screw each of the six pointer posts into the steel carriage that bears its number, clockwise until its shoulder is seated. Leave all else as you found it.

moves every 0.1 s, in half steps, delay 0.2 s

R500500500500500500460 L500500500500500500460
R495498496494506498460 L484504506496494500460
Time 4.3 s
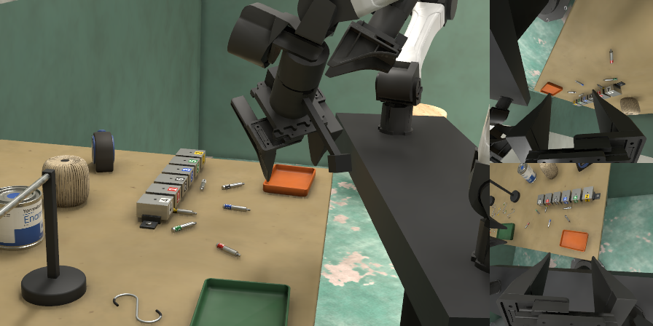C518 R541564583454584470510539592075 L521582497492582556411520459074

R490496489486518492460 L461512514487482501460
R481494483480530485477 L436520527481468503500
R475492476473538482500 L417524540478458506500
R471490472468542479500 L408526552478452510500
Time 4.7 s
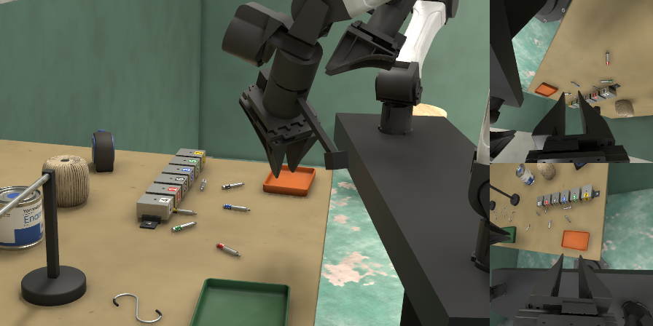C518 R540565582456584470523543587024 L515584499486586549416516448024

R469494471466544479500 L403526558483448514500
R469496471468544479500 L407526564488446517500
R469500471469542480500 L415528570494446519500
R467502470468544478500 L421534577499446522500
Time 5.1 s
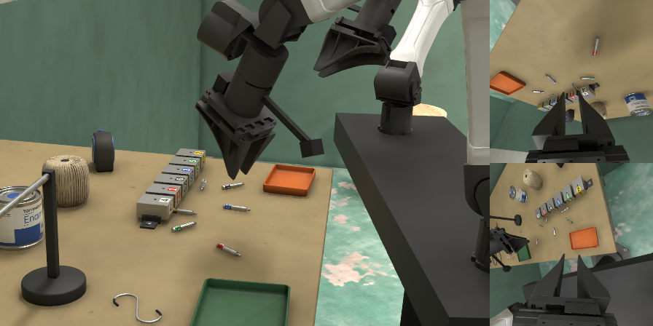C518 R535565578459584466553553566024 L498589509466589530438503421024

R466504468468544478500 L428542580503450523500
R466504468468544478500 L446554564505460519500
R466506468468542478500 L476566535502478510500
R462508466469544476500 L496562514501490503500
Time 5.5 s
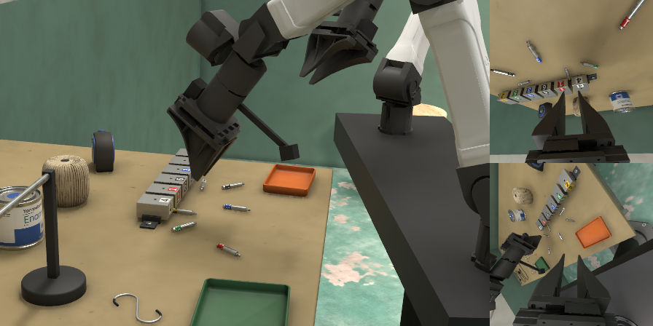C518 R529567572461584462578552536024 L484597523446583516468497405024

R460510465471544477500 L503550503
R460512465471544477500 L503536497
R460512467469544476500
R457514468469544476500 L505518498
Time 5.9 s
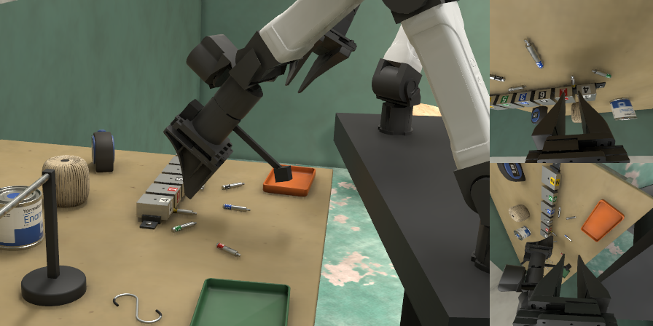C518 R523570567463583457591541501024 L483604525444581515472498404024

R455514468469542476500
R455516468470542474500 L503514497
R454518469470542474500
R455518474473540477500
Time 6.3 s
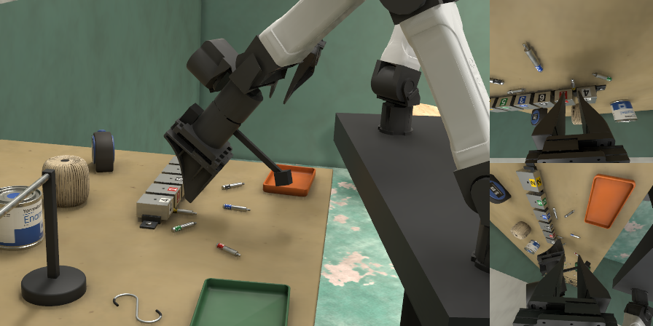C518 R515574560465580452591518463024 L483605525444582515471498404024

R461514479477532482500
R470508483484522487500
R477504488489514491500
R484502491493508495500
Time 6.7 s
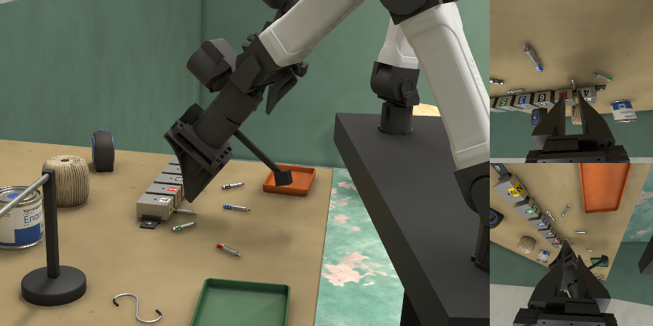C518 R510577557465578449584502446024 L483605525444582515472498404024

hold
R491496496496502500500
hold
hold
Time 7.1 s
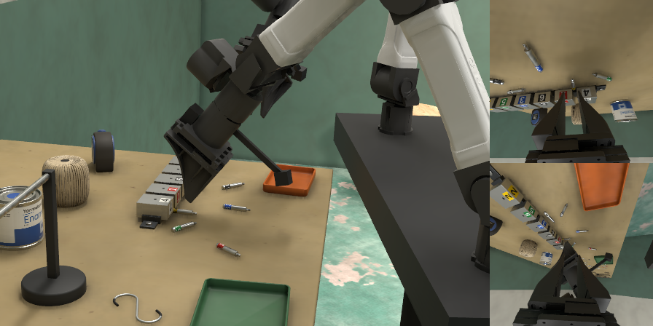C518 R509578557465578448582498443024 L483605525444582515471498404024

L499518493496498498500
L491526485496498500500
L489532484
L488532486
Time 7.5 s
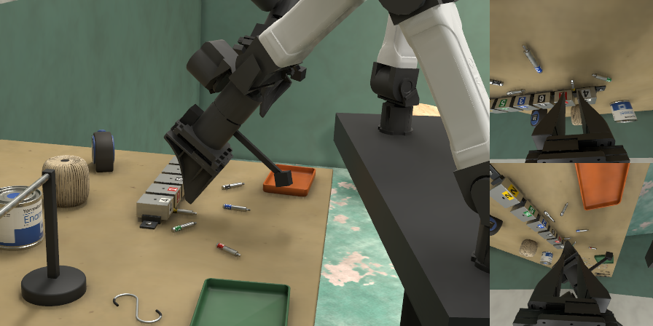C518 R509578557465578448582498443024 L483607523444582513472497404024

L494530489497498501500
L499530493
L501526492
L501522492
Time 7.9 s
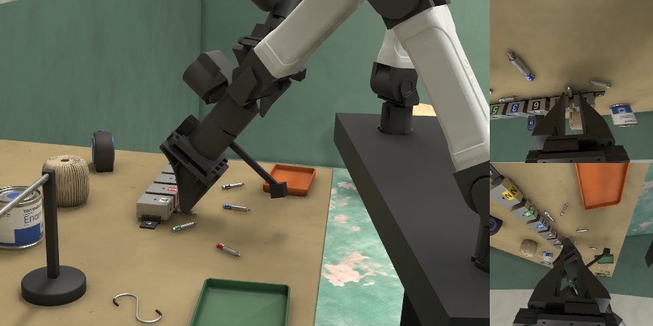C518 R509578557465578448582498443024 L481610523443581513472496404024

hold
L502516494498500499476
hold
hold
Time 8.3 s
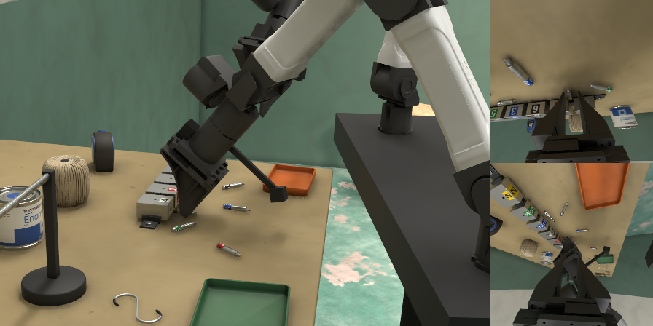C518 R509578557465578448582498443024 L481611523443581514472497404011

hold
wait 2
R495504496492508494500 L514504493498500499500
R493512495483516488500 L526492496501500503500
R492514494475522483500 L535484489
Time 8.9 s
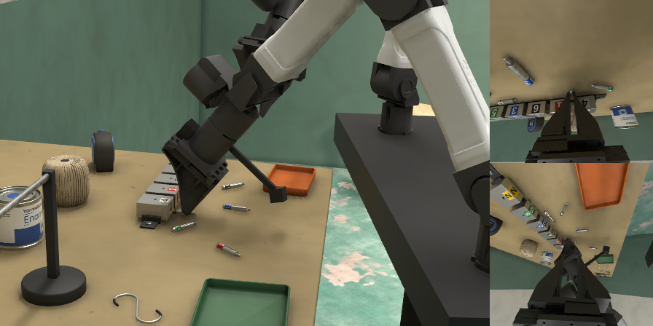C518 R508578556465578447581496442024 L482611523442581514472497404006

R493514495468524478500 L538472488498500499500
R491510496465526474500 L523440497
R491508496465526474500 L510412507503502503500
R488504497465526474500 L514410513507520503500
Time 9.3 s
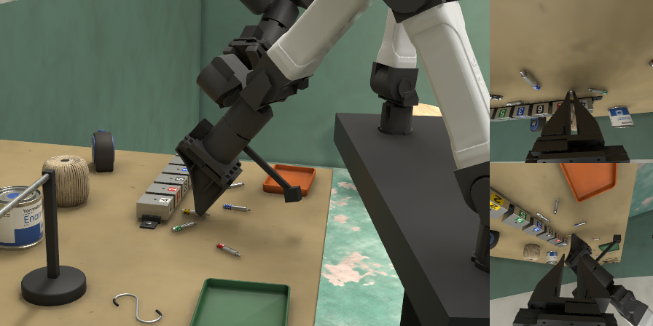C518 R506579555466569437567471432024 L488605521444582514471496404006

R489502500465526474500 L524424519513540499500
R488498502464524472500 L528442532517554501500
R490496502464522472500 L526456535518558503500
R491494505464522472500 L523466532518558508500
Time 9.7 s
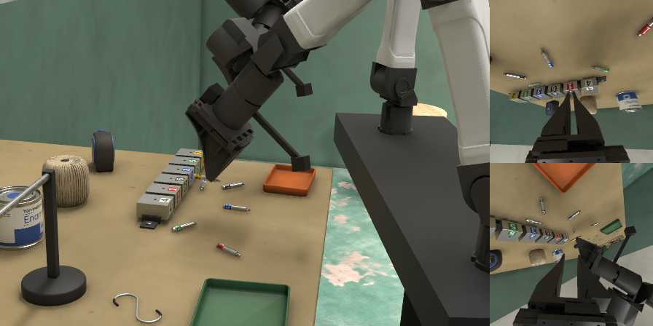C518 R504578555465561428550448431024 L492594526449580532451503413006

R494494508463520471500 L521468531519556511500
R495492511463518471500 L523466532520556515500
R494490513463516471500 L522462534523554518500
R496486514463516469500 L525460533524554521500
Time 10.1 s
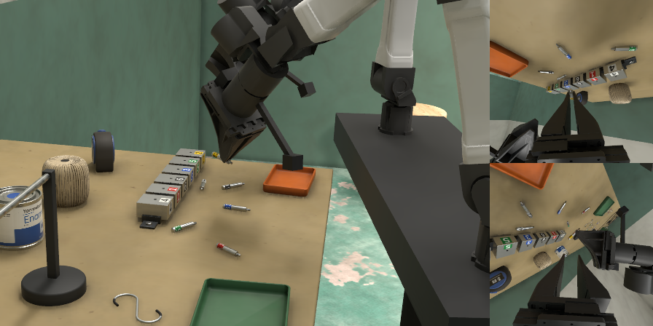C518 R502575556465548420530424441024 L497589532463572558421509439006

R499486513465514470500 L524458530523552523500
R507494499472508475500 L520462524521544522500
R512504483482502481500 L517466516518534519500
R509510480491502490500 L513474510513524514500
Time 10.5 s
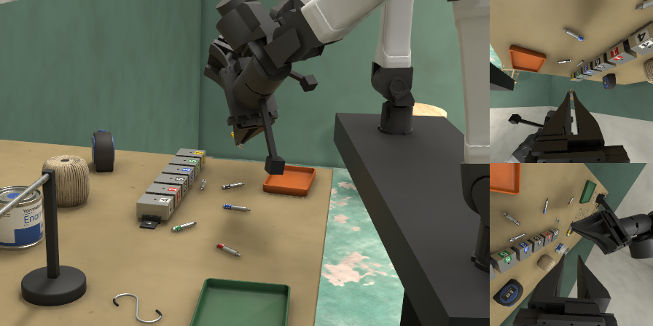C518 R501572557465536413510410459024 L502583538478559578405504470006

R507512479 L508478508510516511500
R505512485 L503484503
L502488501505504504500
L500490500
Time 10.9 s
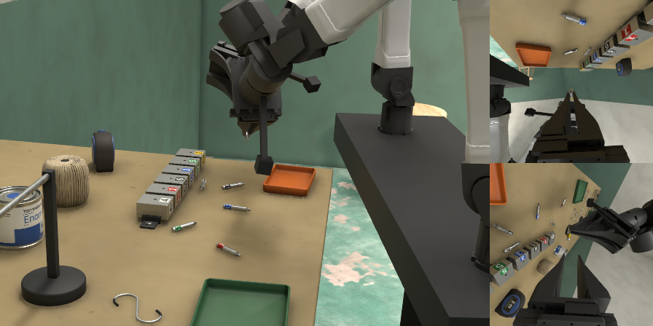C518 R502573554466534412506408462024 L504581539484554583402500481006

hold
R503508497
R506516487498500495500
R508526477497500492500
R508532471497498492500
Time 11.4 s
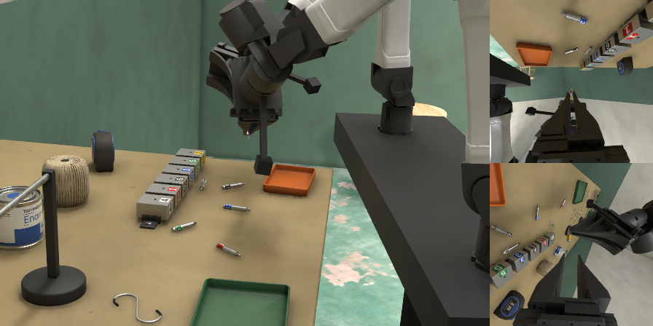C518 R503574552466533412505407463024 L504581539485553583402500482006

R507530468499498493500
R507528468
R507524468500500496500
R508522471
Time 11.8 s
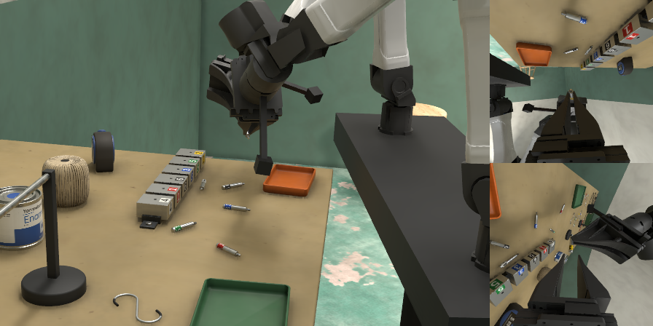C518 R504578546468533411503407464024 L504581539485553583402500482006

R508518477
R507516483
R505512489
hold
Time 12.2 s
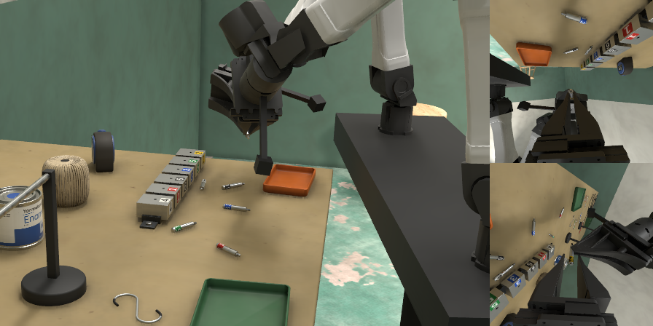C518 R505580543469533411502406465024 L504581539485553583402500482006

hold
R503508497501500498476
hold
hold
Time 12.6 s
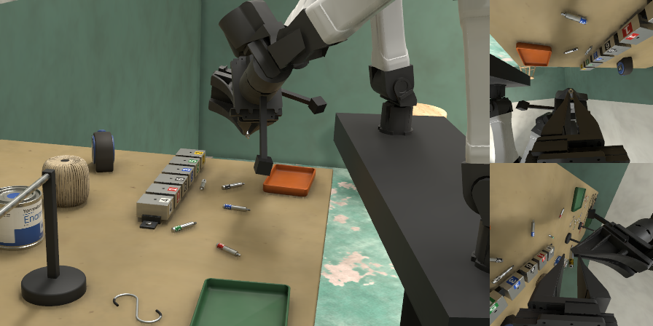C518 R505580542469533411503406465009 L504581539484554583402500481006

hold
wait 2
L499488502503502503517
hold
hold
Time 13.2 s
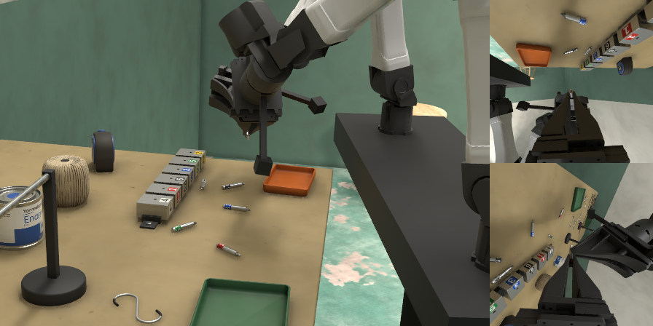C518 R505580542469533411503406465007 L504581539484554583402499482010

hold
R499500508500502500500 L503486493504502502500
R488482528499502502500 L509486474503502499500
R475478544505502509500 L513488449498496495500
R455484554518504519500 L517492431491484490500
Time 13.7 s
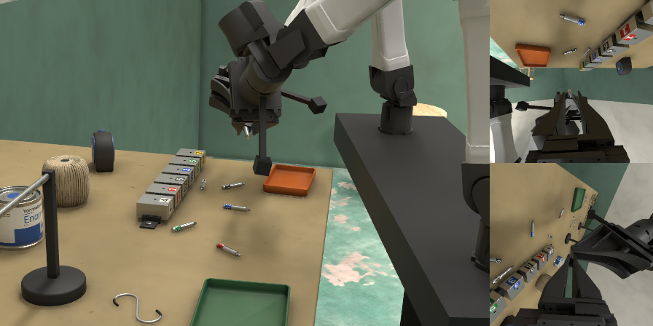C518 R504580544468533411502407465007 L504580537484553583402500482023

R440500553534504528500 L517498431484472487500
R436518547546502531500 L518506443479460482500
R445526542551496529500 L514508454477454482500
R454528541554490526500 L508502457477446482500
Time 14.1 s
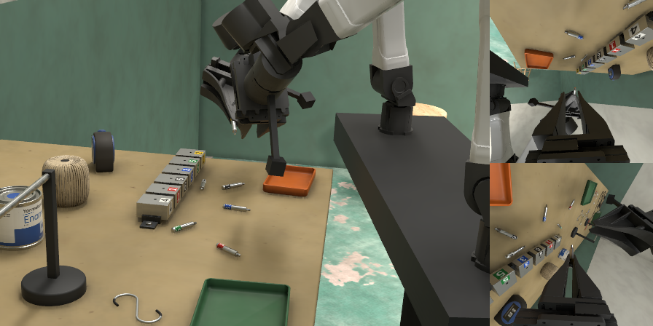C518 R496581553463543418511414450007 L506579527478560577405504469023

R463526545555488524500 L503496462478446486500
R470524550557486520500 L503494462481444489500
R476520555558480516500 L499488462483442495500
R481512555555476513500 L499482462486440498500
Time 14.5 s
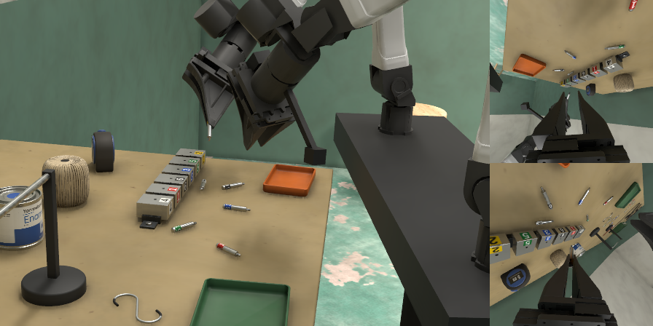C518 R488587563457565438531446422007 L507581517460576552426507433023

R484506558554474510500 L500480465487446501500
R487504560555472509500 L499480471489456504500
R485506559550474506500 L498482480493468506500
R483510554540478502500 L497484486496476505500
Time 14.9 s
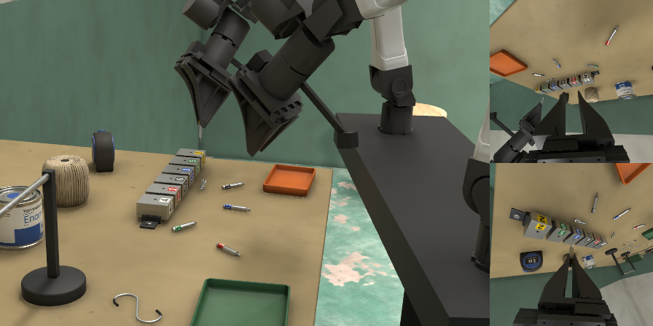C518 R485588573460580456545476414007 L507580511448580529451500413023

R483520539526486500500 L499484493498486504500
R485534520 L498486499
R487536510503498499500
R489530506 L499490502501498503500
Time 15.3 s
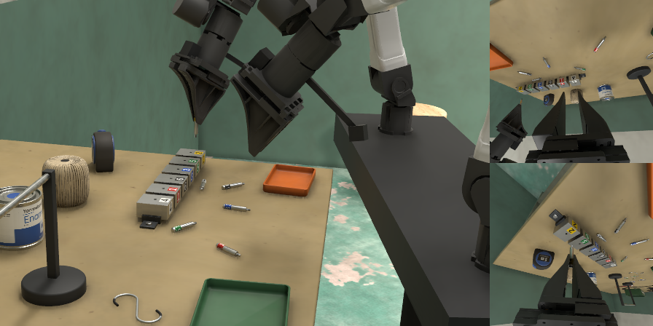C518 R483591582463588471557497418007 L507579508443580519464497407023

R493522506 L499490502
R498516504
hold
hold
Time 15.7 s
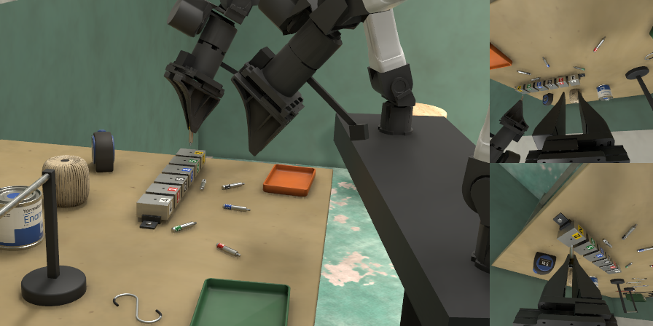C518 R480594582462588471557497418007 L507579508443580519465497407023

R498512504
R498514506501502498500
R498516506
R498514504
R500514504499500497500
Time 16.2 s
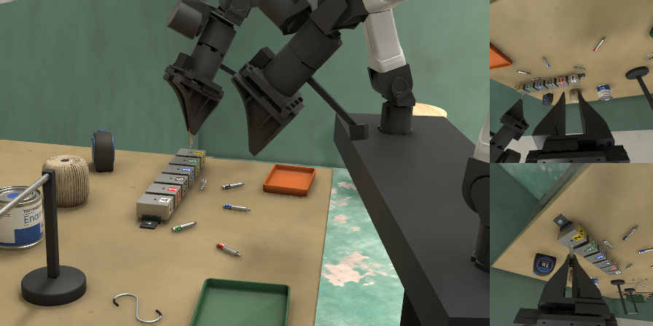C518 R480596583463588471557497418007 L507579508443580519465497407023

R502516505
R503520503500500496500
R504520502502500496500
R503516503502500496500
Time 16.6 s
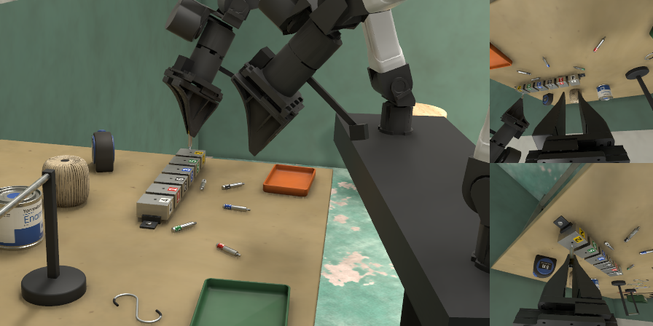C518 R480597583464589471556496418007 L507579508443580519465497407023

hold
hold
R502502496502524501500
R503498493506552502500
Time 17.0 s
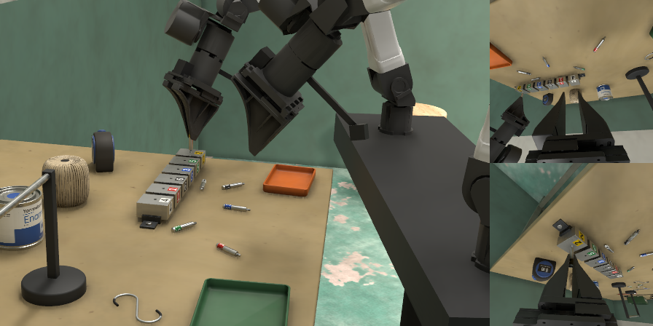C518 R481598583464589471557496418007 L507579508443580519465497407023

R502500496506582501500
R502504496506598501500
R502504496506604501500
R500504496506608501500
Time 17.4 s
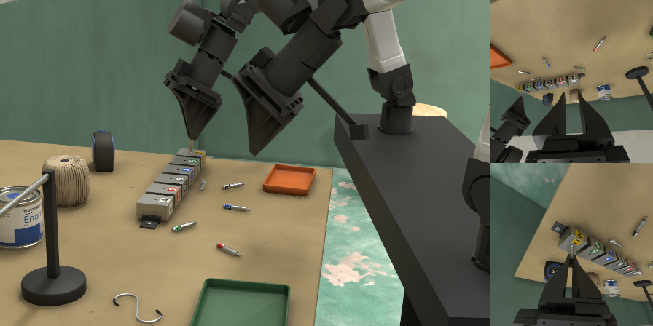C518 R481598582457590490520499402007 L507579508443580519465497407023

R500502496504606500500
R500502496504606500500
R501502494504606500500
R501502494504602500500
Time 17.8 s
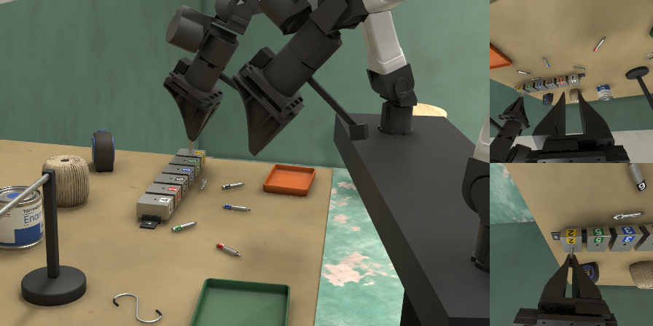C518 R481598583464589529441503419007 L507579508443580519465497407023

R501504492504594502500
R501504492502582501500
R500506496500568500500
R498506499501554498500
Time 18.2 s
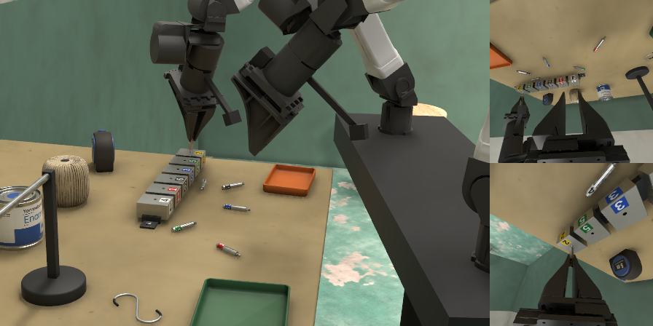C518 R481597583489587547404503471007 L507579508443580519464497407023

R499508497500534500500
R497508497
hold
hold
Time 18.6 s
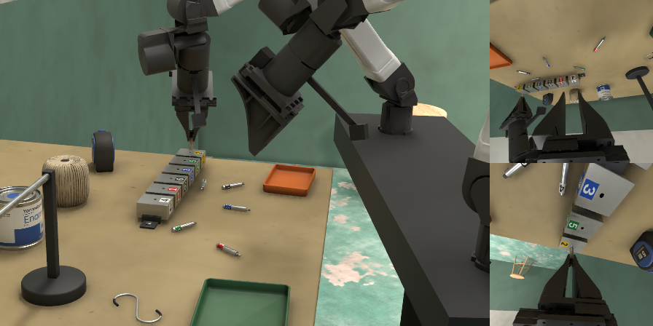C518 R481597583501587550400504495007 L507579508443580519464497407023

R497510497498502499511
hold
hold
hold
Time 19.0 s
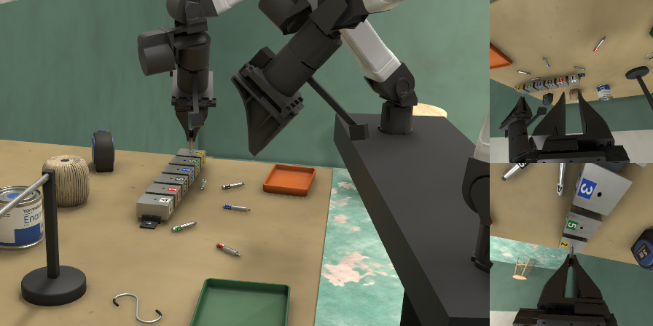C518 R481597583501587550400504495018 L507579508443580519464497407023

R497504497496490500500
R498498499493466501500
R503494499491440500500
R502488501489420500500
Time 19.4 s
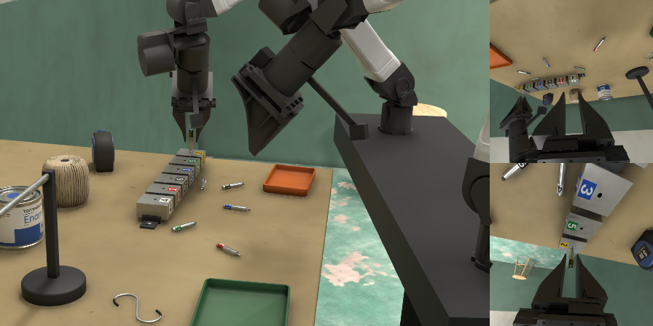C518 R480598583498587549401504490018 L507579508443580519464497407023

R498488499487406501500
R497490501487394499500
R499494502489386495500
R499496502492384494500
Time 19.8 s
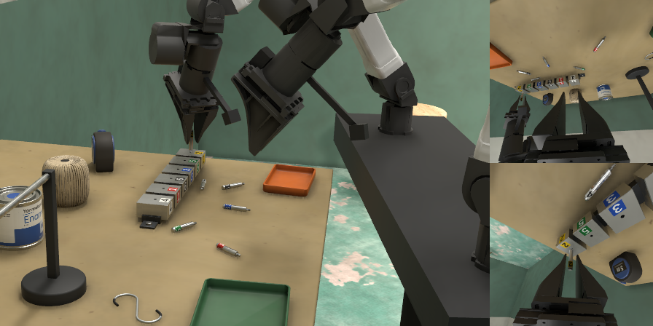C518 R481598583475591534422502438018 L507579508443580519464497407023

R502500501493384491500
R502502501495384487500
R499504502495384487500
R495504502496384489500
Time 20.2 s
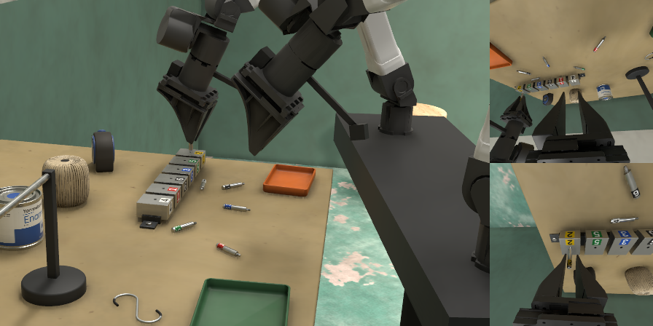C518 R481599582466594504490501401018 L507579508443580519464497407023

R493506501498384490500
R496506500501382492500
R499506497503384493500
R501506494503384493500
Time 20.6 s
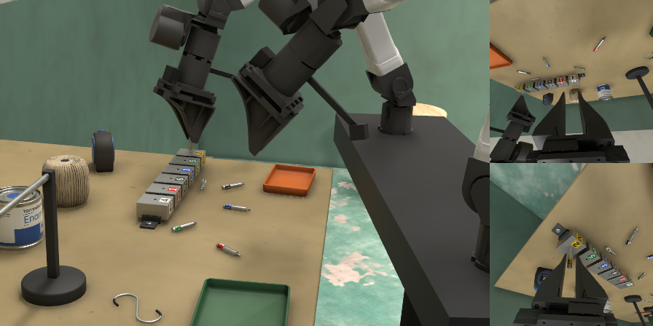C518 R481599582481596480565497424018 L507579508443580519464497407023

R501504494504382495500
R499504493505380498500
R500504496506382501500
R498506495506382501500
